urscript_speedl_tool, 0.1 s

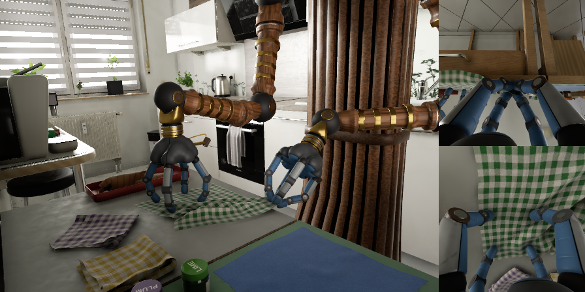R -134 321 800, 0 100 0, -15 0 -99, 109, tips 0 -64 179, 64 1 179, 0 64 179, -65 0 179. L 134 322 748, -62 64 -46, 78 55 -29, 6, tips 0 14 176, 10 2 175, -1 -12 176, -11 0 175. Base. Camera 1100, -1 22 98, 100 5 0

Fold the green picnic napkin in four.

speedl(in_tool([-0.004, -0.008, -0.019, 0.00, 0.00, 0.00]), a=5) # right
rq_move(114) # right
set_thumb([0.000, 0.000, 0.000]) # right
set_index([-0.006, -0.010, -0.002]) # right
set_middle([0.000, 0.000, 0.000]) # right
set_ring([0.000, 0.000, 0.000]) # right
speedl(in_tool([0.000, 0.000, 0.000, 0.00, 0.00, 0.00]), a=5) # left
rq_move(255) # left
set_thumb([0.000, 0.000, 0.000]) # left
set_index([0.000, 0.000, 0.000]) # left
set_middle([0.000, 0.000, 0.000]) # left
set_ring([0.000, 0.000, 0.000]) # left
set_base([0.000, 0.000, 0.00])
